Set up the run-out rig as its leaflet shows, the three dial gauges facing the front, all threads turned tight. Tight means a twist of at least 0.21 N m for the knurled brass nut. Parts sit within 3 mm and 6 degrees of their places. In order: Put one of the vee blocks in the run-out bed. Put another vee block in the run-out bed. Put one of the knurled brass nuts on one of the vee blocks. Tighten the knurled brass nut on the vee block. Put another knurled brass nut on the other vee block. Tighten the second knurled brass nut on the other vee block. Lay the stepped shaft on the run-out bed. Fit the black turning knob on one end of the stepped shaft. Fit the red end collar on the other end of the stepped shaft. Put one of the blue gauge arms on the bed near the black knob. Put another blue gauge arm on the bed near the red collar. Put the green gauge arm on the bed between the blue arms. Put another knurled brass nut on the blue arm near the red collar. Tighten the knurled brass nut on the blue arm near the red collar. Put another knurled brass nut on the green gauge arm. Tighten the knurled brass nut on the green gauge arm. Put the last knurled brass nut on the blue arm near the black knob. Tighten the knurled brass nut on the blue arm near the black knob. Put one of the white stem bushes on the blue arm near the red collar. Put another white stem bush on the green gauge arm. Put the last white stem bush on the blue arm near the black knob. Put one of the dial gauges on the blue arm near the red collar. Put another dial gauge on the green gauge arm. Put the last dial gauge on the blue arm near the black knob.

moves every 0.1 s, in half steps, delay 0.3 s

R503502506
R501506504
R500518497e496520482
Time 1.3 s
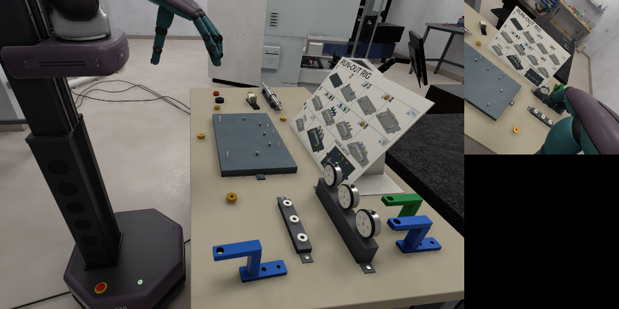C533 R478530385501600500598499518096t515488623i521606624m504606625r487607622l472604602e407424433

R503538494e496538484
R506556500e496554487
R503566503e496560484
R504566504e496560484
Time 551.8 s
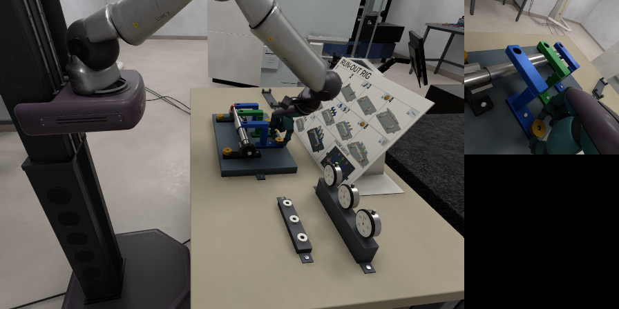C533 R541602433499600499446500584018t510524624i520569625m507544576r491540568l479539561e492493404

Rt510516498i494485496
Rt513517497i491483494
Rt515511499i492487495
Rt515510498
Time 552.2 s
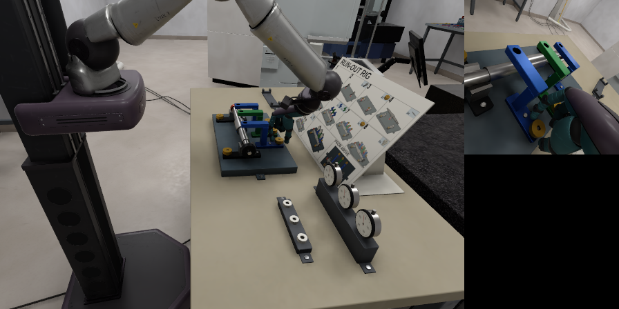C533 R541602433499600499446500584003t501533624i531559625m507544576r491540568l479539561e492493404

Rt515511497i492487494
Rt514514496
Rt514515495i493485493
Rt513517494
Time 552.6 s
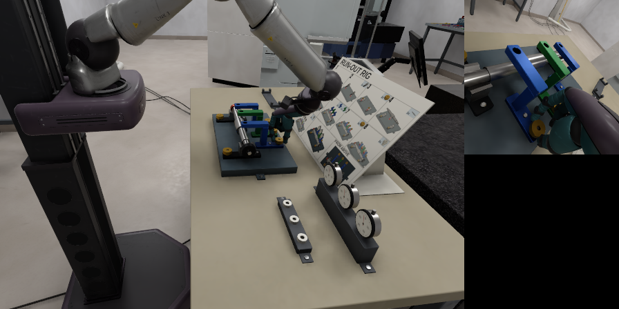C533 R541602433499600500446500584005t503532625i528560625m507544576r491540568l479539561e492493404

Ri495484493
Rt510519493
Ri498483494
Rt502499499i497502500
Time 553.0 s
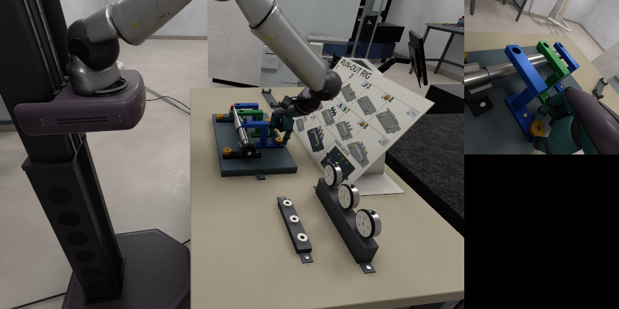C533 R541602434499600500446500584010t510529625i522563625m507544576r491540568l479539561e492493404

Rt501496500i498505500
Rt500496500
Rt495498500i504503500
Rt489501500i511499500
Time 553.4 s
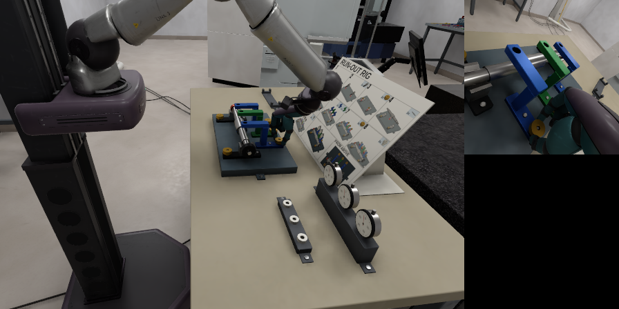C533 R541602433499600500446500584012t515528624i516565625m507544576r491540568l479539561e492493404

Rt485506500i515495500
Rt487507500i513493500
Rt496510500i504491499
Rt506514499i495486497
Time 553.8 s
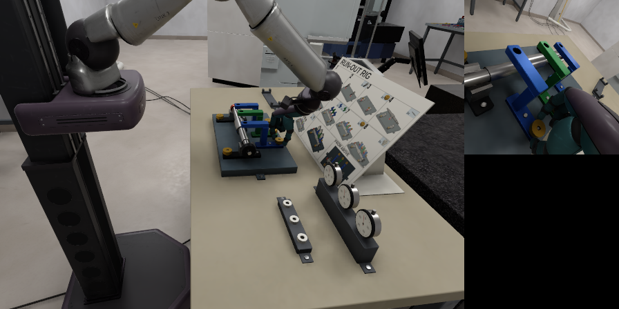C533 R541602433499600499446500584017t508525624i523568625m507544576r491540568l479539561e492493404

Rt513517497i491483494
Rt515511498i492486495
Ri493487495
Rt515511498i493487495
